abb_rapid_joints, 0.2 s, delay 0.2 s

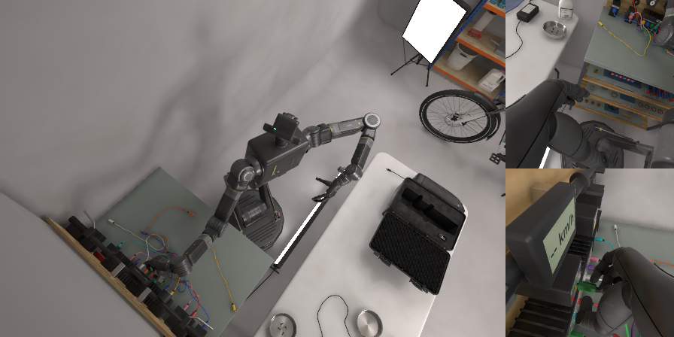R joints 26 36 55 77 -46 -96 98, 178 -809 167, 13 -50 -86, -97 -24 0, 12, tips 18 28 107, 18 66 107, 6 44 74, -10 40 67, -21 39 59. L joints -54 108 47 133 132 -45 16, 236 133 258, -63 -41 -66, -71 65 27, 96, tips 15 12 123, 21 -106 124, 4 -106 125, -13 -107 122, -28 -104 102. Torso joints 394. Base. Camera 538 -696 1720, -35 35 -87, 53 84 13
T_ROB_R: MoveAbsJ [25.8,36.2,54.8,77.4,-45.9,-96.2,98.2], vmax, fine, tool0;
T_ROB_R: g_MoveTo 11.6;
T_ROB_R: Set_thumb [18.2,28.1,106.6];
T_ROB_R: Set_index [17.6,65.9,107.2];
T_ROB_R: Set_middle [6.4,43.5,74.2];
T_ROB_R: Set_ring [-9.6,39.8,66.5];
T_ROB_R: Set_little [-21.4,39.0,59.3];
T_ROB_L: MoveAbsJ [-53.9,108.4,47.1,133.3,132.2,-44.7,15.7], vmax, fine, tool0;
T_ROB_L: g_MoveTo 96.0;
T_ROB_L: Set_thumb [15.0,12.0,123.1];
T_ROB_L: Set_index [21.1,-105.7,124.2];
T_ROB_L: Set_middle [4.0,-106.2,125.3];
T_ROB_L: Set_ring [-12.5,-106.9,121.5];
T_ROB_L: Set_little [-28.1,-104.4,102.2];
Set_torso [393.8];
Set_base [0.0,0.0,0.0];

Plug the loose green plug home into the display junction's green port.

T_ROB_R: MoveAbsJ [22.7,32.6,56.4,88.9,-46.7,-101.3,93.1], vmax, fine, tool0;
T_ROB_R: g_MoveTo 10.3;
T_ROB_R: Set_thumb [17.2,29.1,106.6];
T_ROB_R: Set_index [17.6,64.9,108.2];
T_ROB_R: Set_middle [6.4,43.7,74.6];
T_ROB_R: Set_ring [-9.6,39.8,65.6];
T_ROB_R: Set_little [-21.2,39.0,59.4];
Set_base [-0.1,0.2,0.0];
